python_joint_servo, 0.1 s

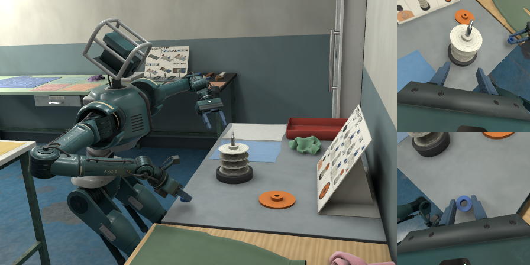R joints 99 96 -116 130 94 -35 -24, 379 -275 45, 45 53 -72, 76 -65 0, 35. L joints 93 65 -82 135 82 -55 24, 410 115 182, 45 -55 -70, -77 -63 0, 62. Torso joints 281. Base. Camera 823 -1546 712, -27 91 -31, 96 27 -6
right.servo_j([1.723, 1.677, -2.033, 2.272, 1.647, -0.608, -0.418])
right.gripper.move(0.035)
left.servo_j([1.630, 1.139, -1.424, 2.351, 1.438, -0.953, 0.415])
left.gripper.move(0.062)
torso.move(0.281)
base.move(0.000, 0.000, 0.000)

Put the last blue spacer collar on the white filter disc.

right.servo_j([1.762, 1.624, -1.955, 2.310, 1.616, -0.677, -0.267])
right.gripper.move(0.031)
